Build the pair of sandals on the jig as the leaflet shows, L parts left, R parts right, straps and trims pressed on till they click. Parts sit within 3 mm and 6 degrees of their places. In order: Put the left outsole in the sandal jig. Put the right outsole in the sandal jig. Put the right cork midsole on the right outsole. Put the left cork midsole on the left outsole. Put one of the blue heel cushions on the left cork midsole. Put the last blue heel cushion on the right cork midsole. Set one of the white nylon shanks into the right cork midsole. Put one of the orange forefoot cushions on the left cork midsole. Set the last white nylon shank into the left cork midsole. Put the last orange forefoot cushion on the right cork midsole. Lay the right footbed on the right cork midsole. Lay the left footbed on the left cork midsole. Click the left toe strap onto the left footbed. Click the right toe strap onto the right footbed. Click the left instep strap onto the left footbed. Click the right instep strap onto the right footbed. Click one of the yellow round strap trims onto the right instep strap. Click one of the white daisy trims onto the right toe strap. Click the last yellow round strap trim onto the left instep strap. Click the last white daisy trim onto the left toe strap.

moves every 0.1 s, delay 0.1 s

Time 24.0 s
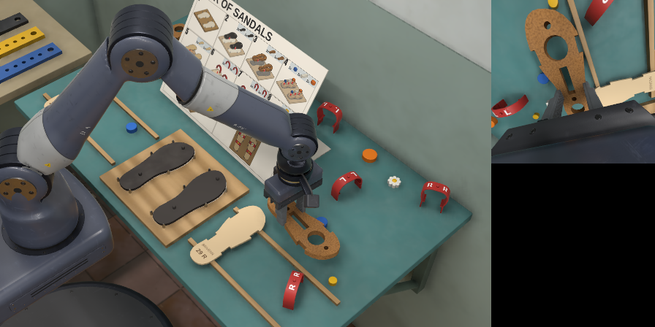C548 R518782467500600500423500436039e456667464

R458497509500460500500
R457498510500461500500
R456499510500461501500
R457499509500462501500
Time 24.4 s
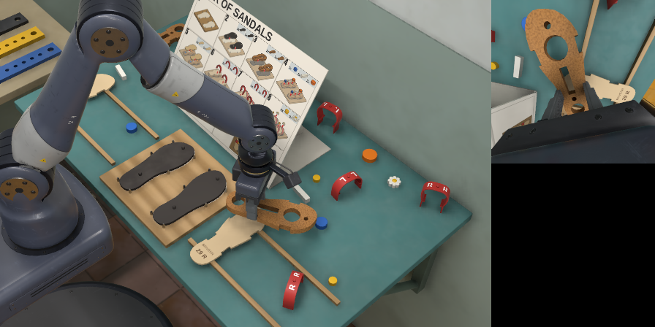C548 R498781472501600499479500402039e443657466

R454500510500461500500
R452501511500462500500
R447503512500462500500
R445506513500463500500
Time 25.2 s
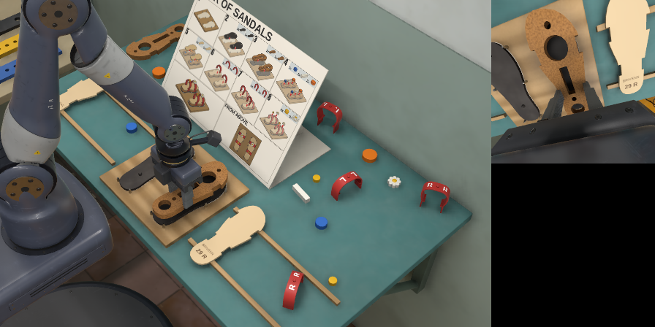C548 R462785480501600500566499425039e428651470

hold
hold
R500500500
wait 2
R501501499
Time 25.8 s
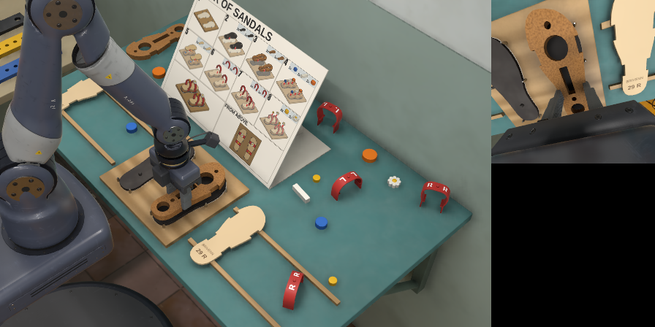C548 R462786480501600500566499425039e428651470

hold
hold
hold
R500502500
R500504500501501500500
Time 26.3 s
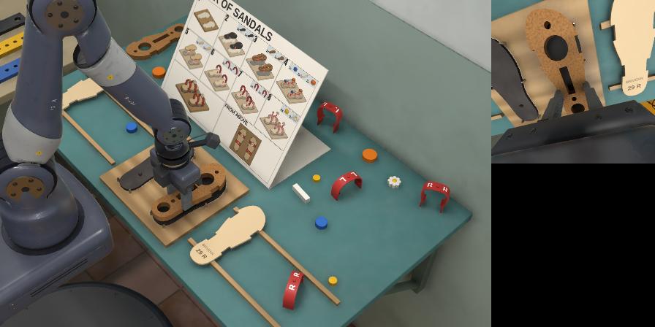C548 R462786480501600500566499425039e429651470

R500504500
R500504500
R500504500
R500504499500501500500
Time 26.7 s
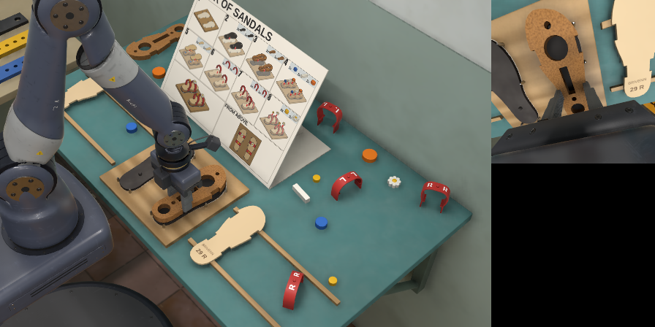C548 R462788480501600500565500424039e431652471

hold
hold
hold
R500500500
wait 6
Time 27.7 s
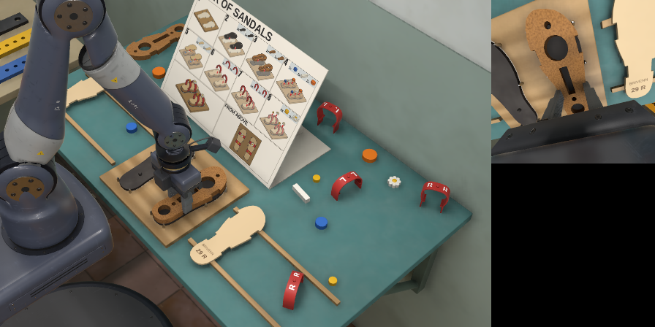C548 R462789480500600500565500424039e432652471

hold
R500500500500500500510
R500500500500500500509
hold
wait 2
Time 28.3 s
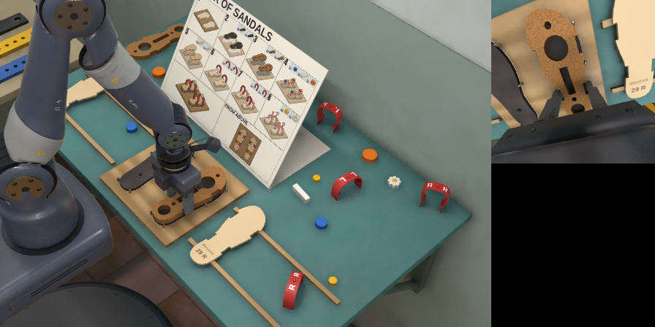C548 R462789480500600500565500424048e432652471

hold
R500490499
R498482504500498500500
R491484526500489500500
R485490550500478500503
R480494560499471500500
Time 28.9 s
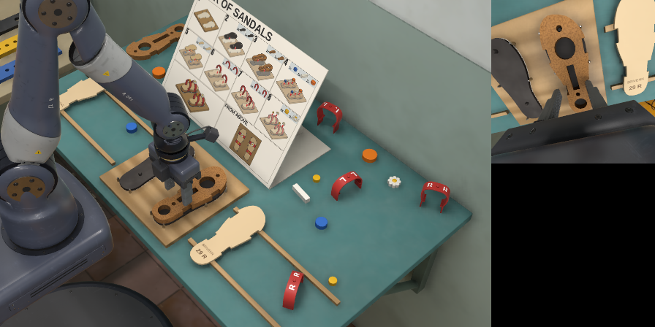C548 R461784485501600500570500429048e425650472

R477496561499468501500
R476497562499464501500
R476497562500462501500
R477497561500460501500
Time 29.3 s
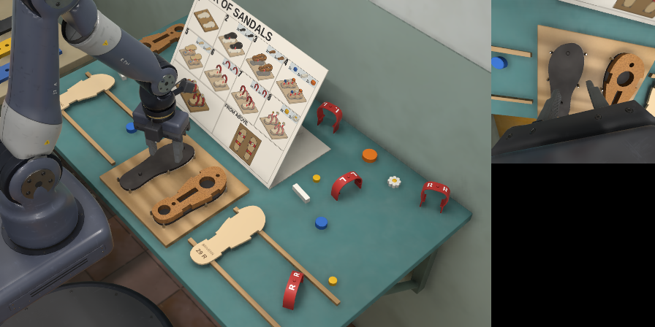C548 R451781514501600498597499475051e419651486

R478498561499458501500
R479499560499458501500
R481499557500459501500
R483500558500458500500
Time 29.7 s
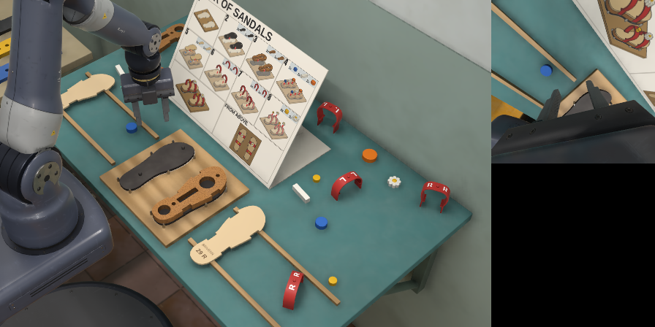C548 R442780540501600497593500536051e417656499

R485500557500458499500
R486500558499458499500
R488501558499459500500
R490502560500459500500
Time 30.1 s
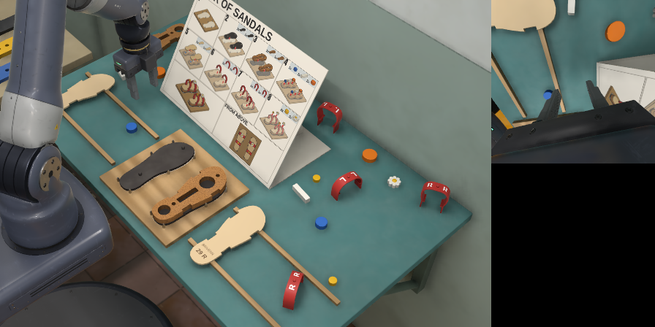C548 R436780566504600496554501584051e414664514

R492502561501458499500
R495503562501459499500
R499504563501461499500
R504506563501463499500
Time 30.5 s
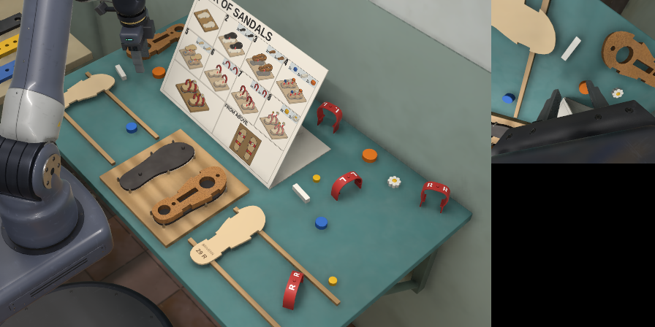C548 R434782593506600499495501600051e413677529

R510507561501465499500
R517509555501469499500
R523509547502475499500
R523508536502481499500
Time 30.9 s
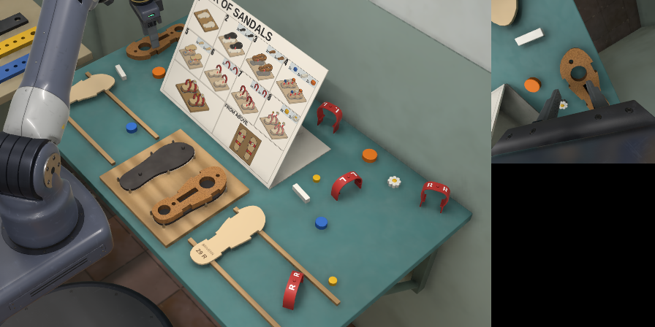C548 R439785619507600503448501586051e417699542

R519506523501487500500
R512503511501494500500
hold
R501499500
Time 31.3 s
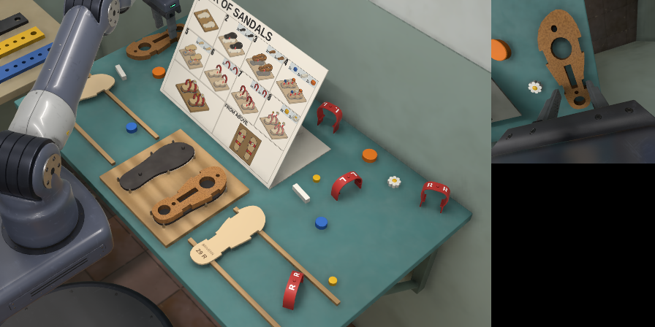C548 R446788628506600505435500576051e420711545

hold
hold
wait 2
R501498498
R501498497
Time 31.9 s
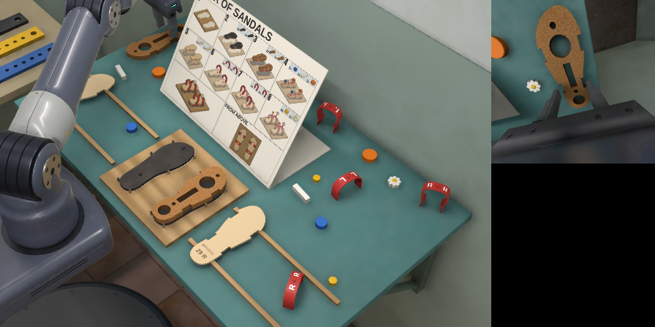C548 R446788628506600505435500576051e420712545

R500498498
hold
hold
R499506499500499500500
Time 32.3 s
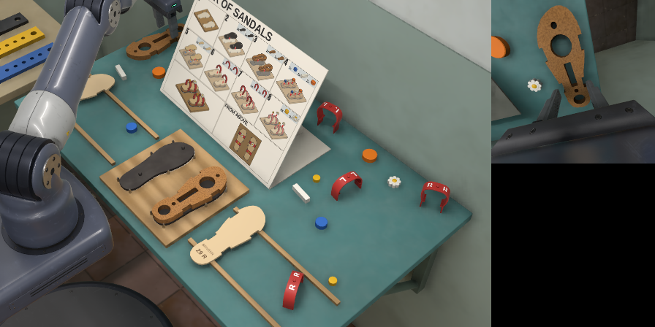C548 R446787628506600505435500576051e420711545

R499512499
R499513499
R500509499
R500505499
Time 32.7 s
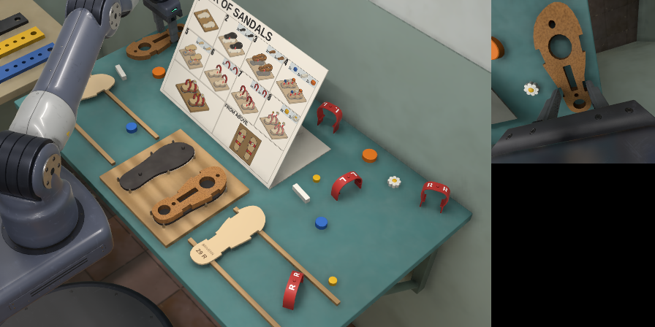C548 R446792628506600505434500575051e420713546

R500501499
hold
R500499498500500500479
hold
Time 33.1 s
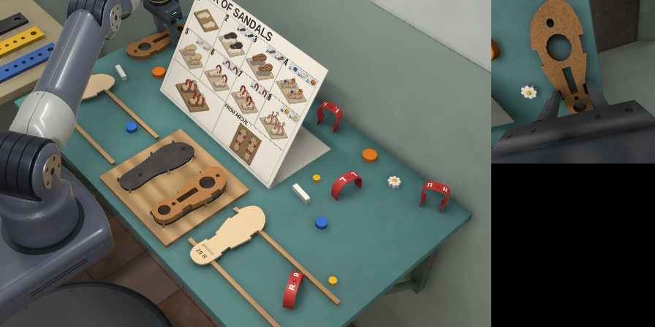C548 R446793628506600505434500575051e420714546

R500498499
hold
hold
hold
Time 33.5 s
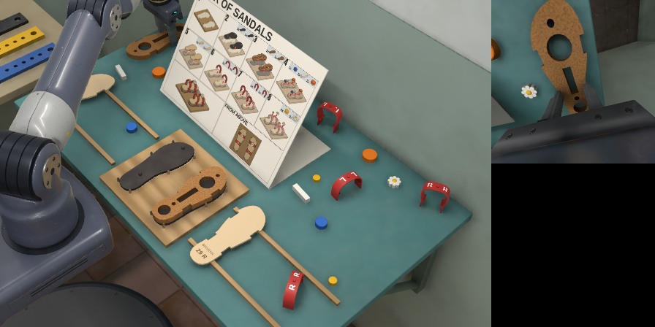C548 R446793628506600505434500575039e421714546

R500490499
R498482496500502500500
R488480484500510500500
R478484471500518500500
R473485462500524500500
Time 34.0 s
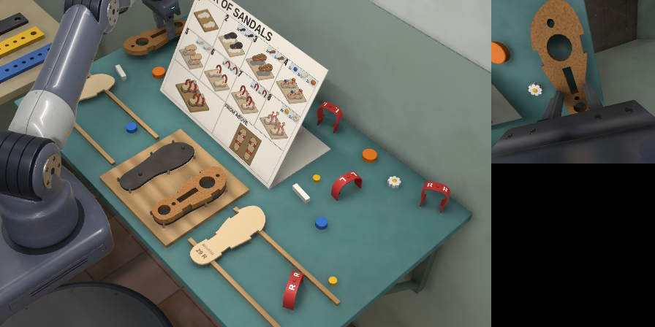C548 R444788626507600505439500579039e419707544

R473486452500532500500
R474486445499538500500
R479487442499541501500
R485490442499542501500
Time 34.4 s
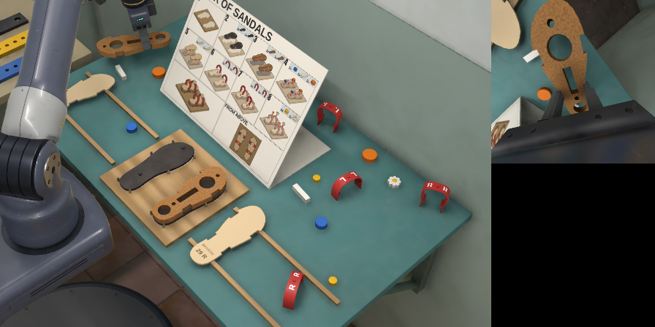C548 R431781603509600501489500599039e411678530

R490493442499543501500
R495495443499543500500
R500497445499544500500
R503498447499543501500
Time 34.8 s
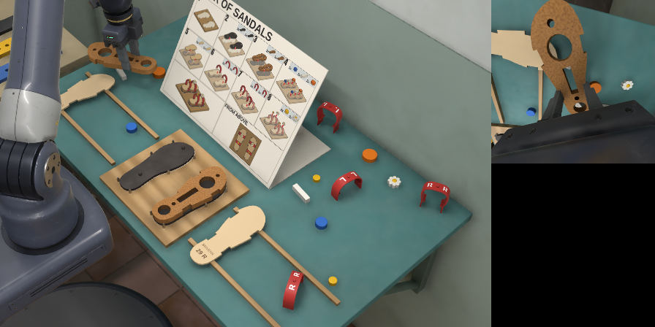C548 R427779578508600496551500586039e409665517

R506500446500543501500
R508501446500543500500
R510501447499543500500
R512502448499542501500
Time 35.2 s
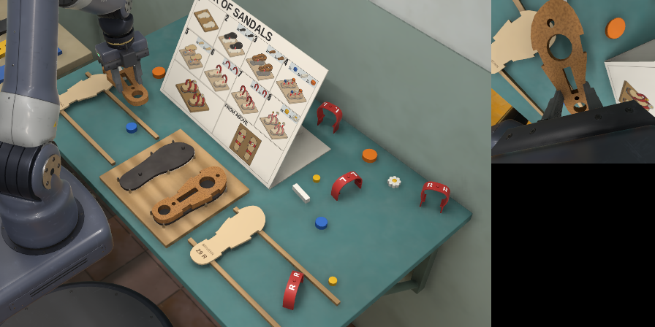C548 R429779558504600493590500544039e411659508

R514503447500542500500
R517504444500543500500
R518505441500543500500
R519506440500541500500
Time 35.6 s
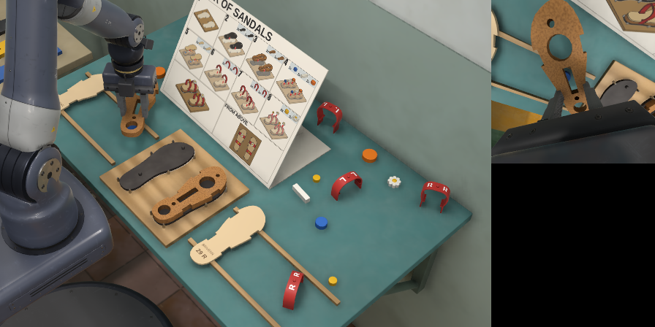C548 R435781532497600492596501474039e415653493

R517507437499539500500
R513507440499534500500
R507507459499521499500
R502507481499508499500
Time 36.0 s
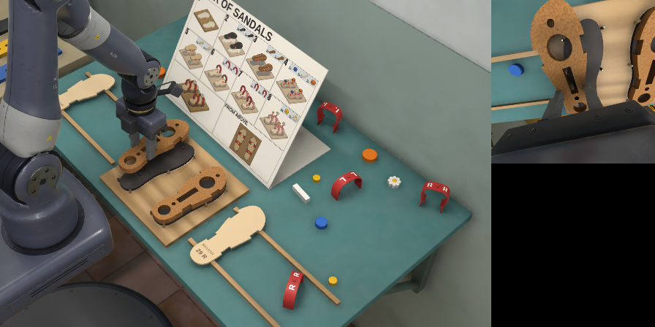C548 R441784507493600495569501428039e419650483

R501505494
R501502499500500500500
R500500500
hold
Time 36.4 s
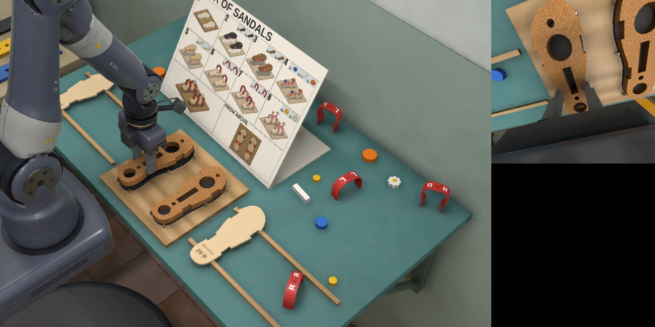C548 R441786504493600494566500425039e420651483

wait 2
R501500500
R501501500
hold
R500500500
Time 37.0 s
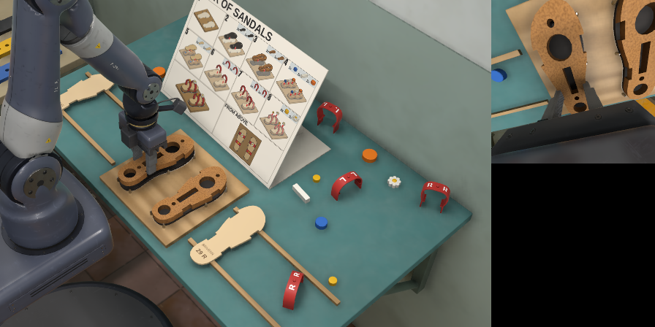C548 R441786504493600494566500425039e420651484

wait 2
R500501499
R500503500
R500504500
R500504500
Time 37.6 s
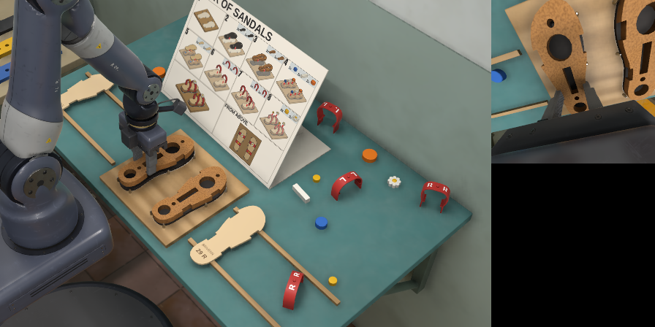C548 R441787504493600494566500425039e421651484

R500504499501501499500
R500504499
R500503499500500500500
hold
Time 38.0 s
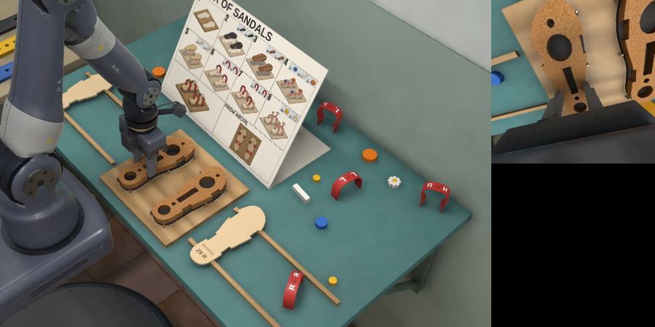C548 R441789504494600495566500424039e423652486

hold
R500500499500500500500
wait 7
R500500500500500500510
R500500500500500500509
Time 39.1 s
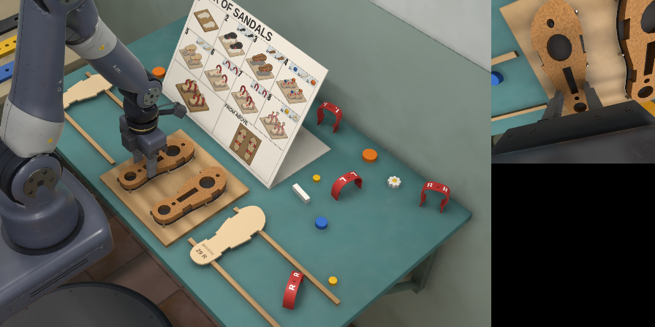C548 R441789504494600495566500424039e423652486

hold
hold
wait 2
R500490499
R499481503
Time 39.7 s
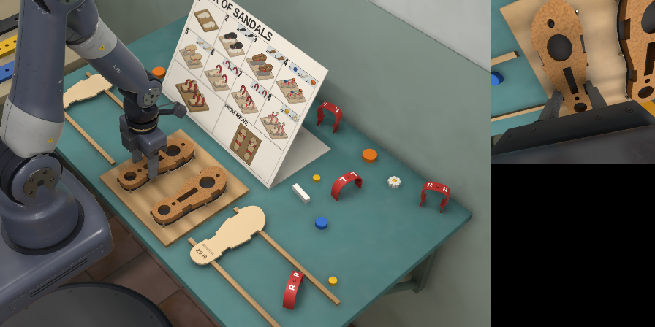C548 R441787504494600494566500425048e422651485

R493480520501500499500
R487485540502500498487
R483494550502500498500
R482503551502500498500
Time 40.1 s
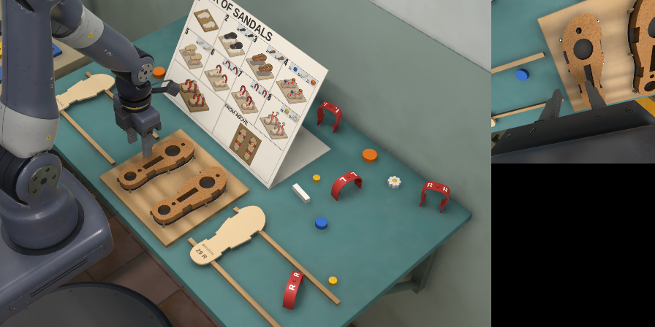C548 R438781516496600496566500425042e415650484

R483511552503500498500
R484515549503500498500
R488514535
R493511520501500499500
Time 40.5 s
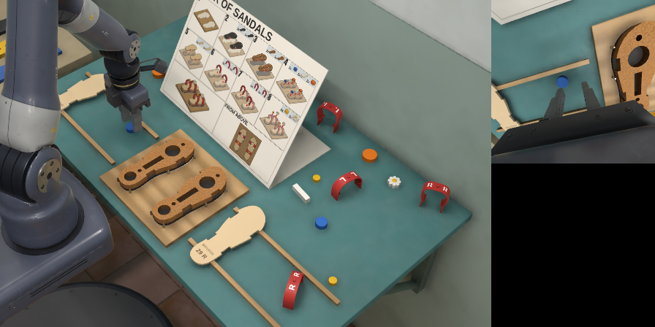C548 R431786538500600498566499425035e414655500

R497506509
R499502502
hold
hold
hold
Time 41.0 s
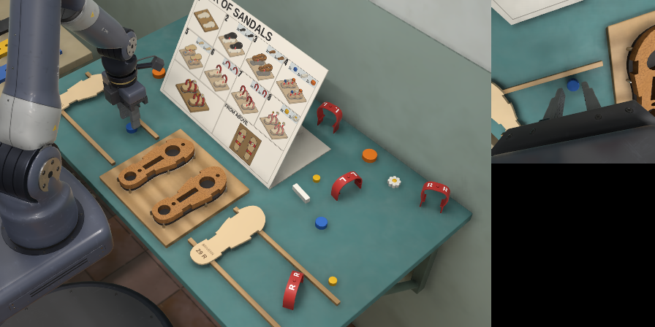C548 R430788541500600499566499425035e414656502

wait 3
R500505499501501500500
R500510499
R500511499
R500509499500500501500
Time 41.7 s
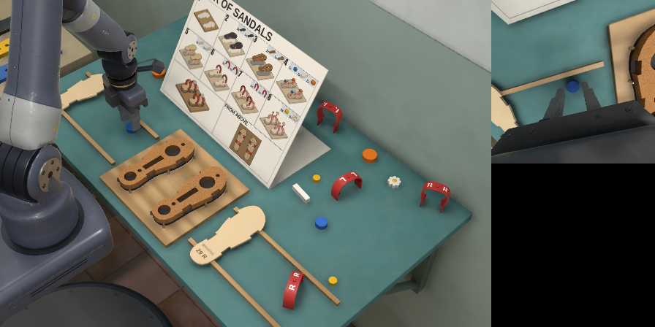C548 R430791541500600500565500424035e415658505

R500505499
hold
hold
R500499499500500500483
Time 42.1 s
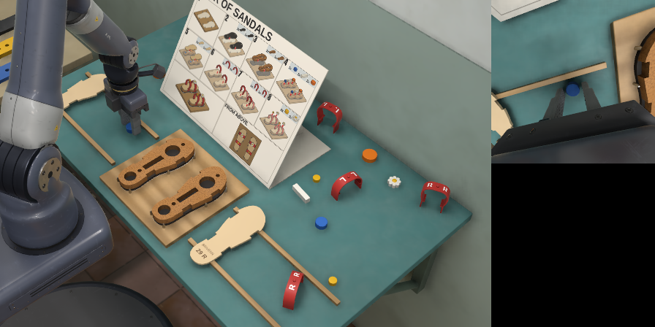C548 R430793541499600500565500424035e416659506

hold
hold
R501500500
hold
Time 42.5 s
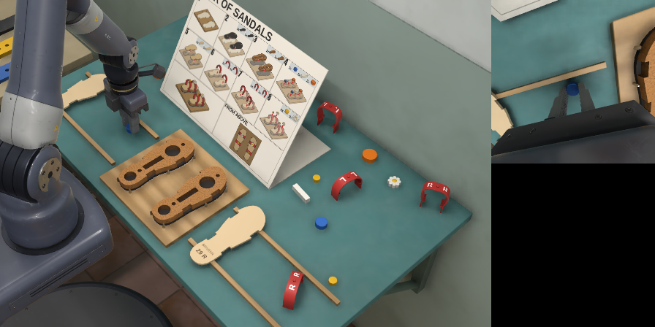C548 R430793541499600500565500424023e416659506

hold
R500500499501500500494
hold
hold
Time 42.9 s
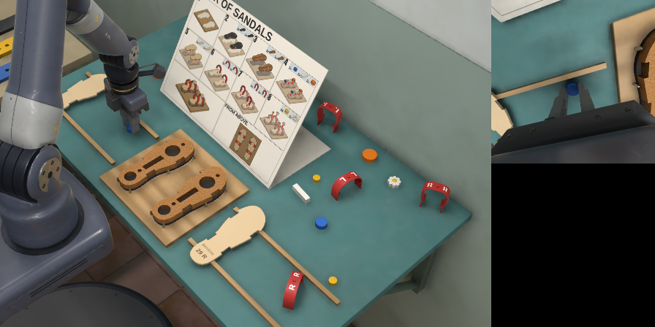C548 R430793541499600500565500424023e416659506

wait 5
R500491499
R500482495
R503475474498500502500
R506474450496500504500
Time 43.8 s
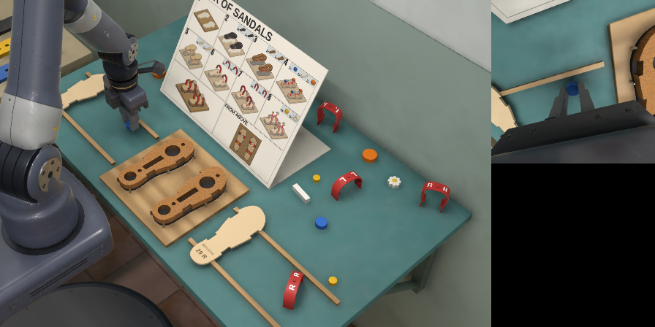C548 R430788539499600500565501424023e414655499

R508477437496500505500
R507484435495500505500
R507492433494500505500
R507501436495500505500
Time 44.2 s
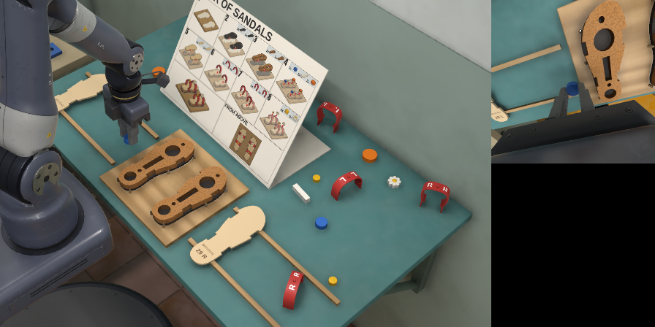C548 R432780516492600495565501424023e412649484

R505508456
R503511479498500501500
R501508493
hold
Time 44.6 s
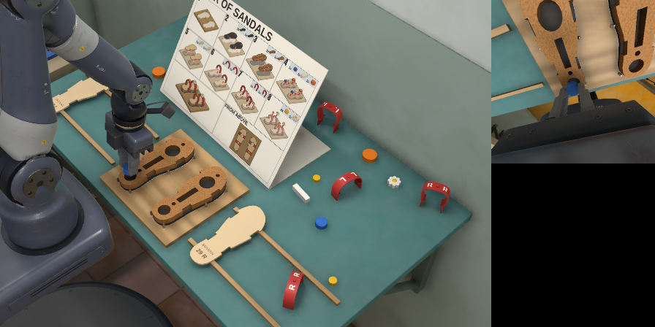C548 R434782497487599491565501424023e415648478

hold
hold
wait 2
R500501500
hold
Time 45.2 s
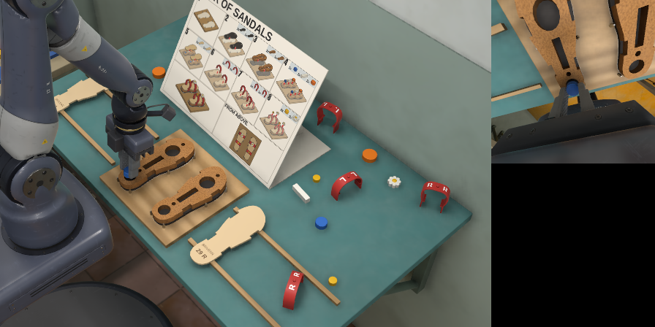C548 R434783497487599490565501424023e416649479

hold
hold
R500502500
R500505500
R501505500500500499500
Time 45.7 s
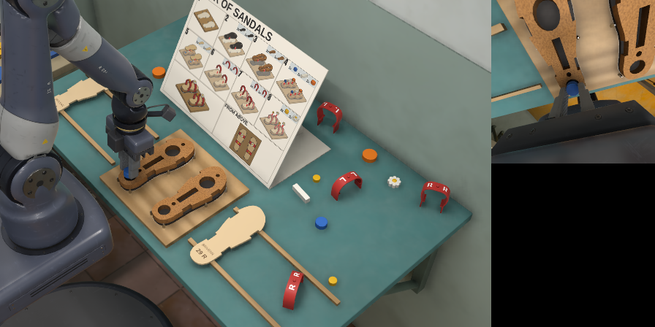C548 R434784497487599490565501424023e417649480

R501503501501500498500
R501502500503500497500
R500502499505500495500
R500503499506500493500
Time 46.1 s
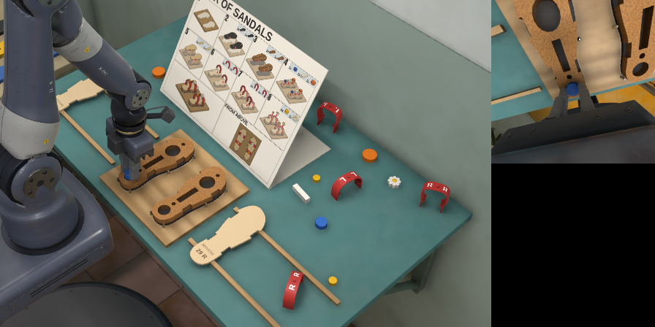C548 R434785497491599493565501424023e416649479

R499503499506500493500
R499502499504500495500
R500500499
hold
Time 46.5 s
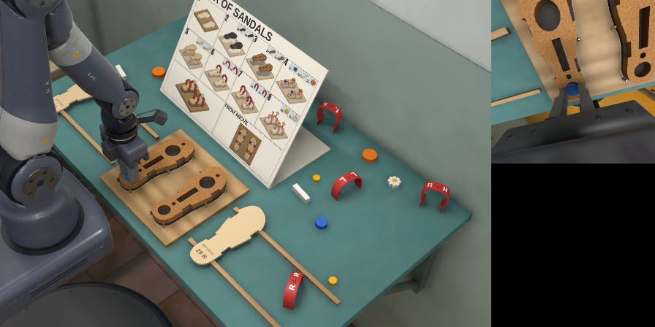C548 R434786497499600500565500424023e415648478

hold
R500500500500500500511
hold
hold
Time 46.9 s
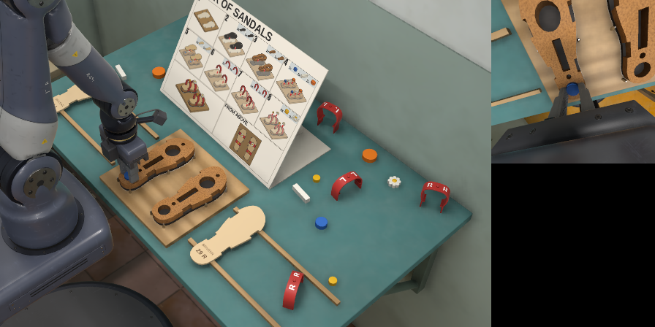C548 R434786497500600500565500424028e415648478

hold
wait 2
R500490499
R504481498
R525482493
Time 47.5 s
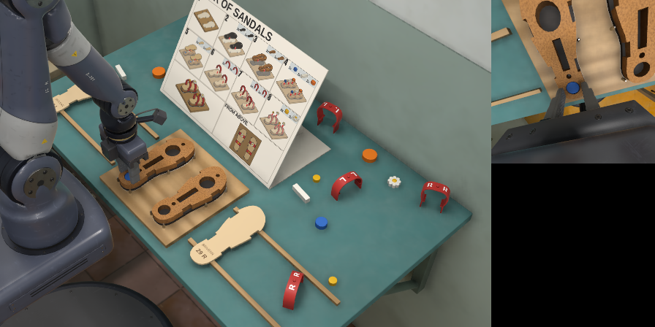C548 R434784497500600500565500424034e410647474

R546489488500500500503
R557494485
R558497484
R558499485
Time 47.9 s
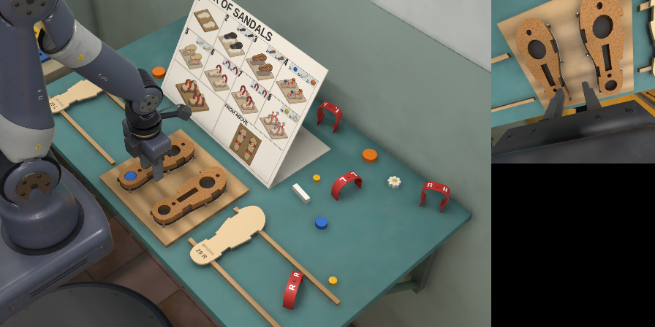C548 R450779493499600501565501424037e415647472

R559501485
R558503484
R557503484
R557504485
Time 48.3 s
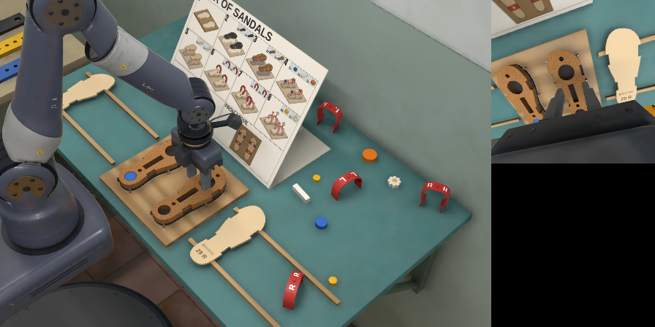C548 R479779485499600501565501424037e434653471

R558506485
R557507486
R557507486499499499500
R558507485
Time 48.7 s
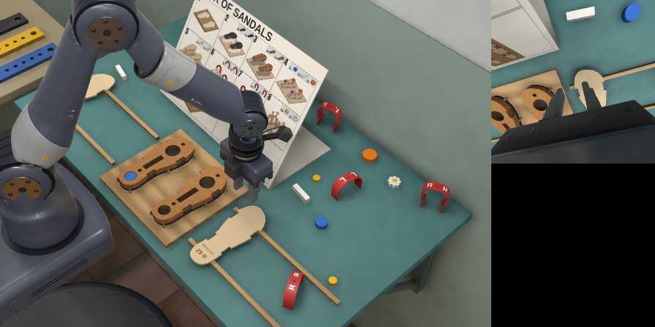C548 R500781480499600501565501424037e446660469

R557508485
R556510486
R552511487
R539509490
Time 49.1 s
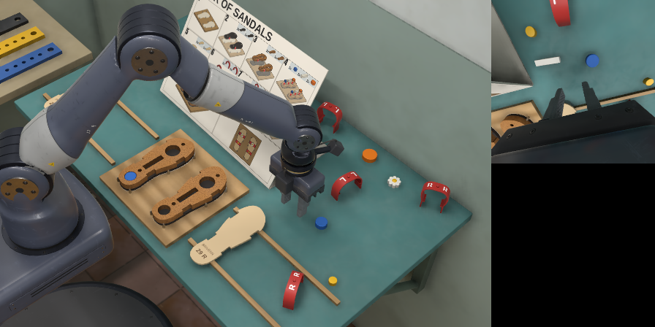C548 R525785473499600500566500425037e462673467

R523505493
R510502497
hold
hold
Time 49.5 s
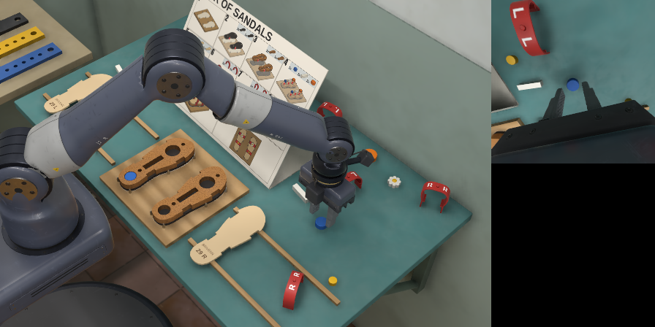C548 R538788470499600500566500425037e469681465

R499499500
hold
hold
R499499500
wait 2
R499504500
R498510501
